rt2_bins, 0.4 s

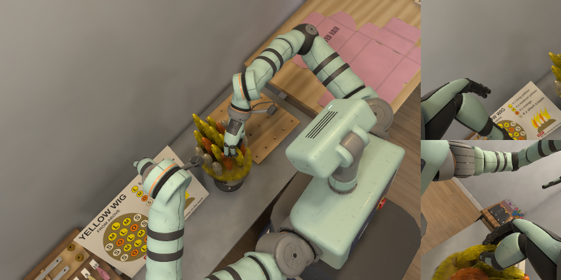R 353 62 384, -8 7 -99, -7 99 8, 11, tips 13 29 104, 20 50 105, 6 54 105. L 420 276 540, 0 0 -100, -100 0 0, 81, tips 13 10 103, 18 -89 104, 3 -90 105. Base. Camera 93 340 1302, 34 -26 -91, -78 -61 -12

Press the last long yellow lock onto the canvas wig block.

0 127 128 122 128 128 130 255 128 128 128 128 128 128 128 128 128 128 128 128 128 128 128 0 128 128 128 128 128 128 128 128 128 128 128 128
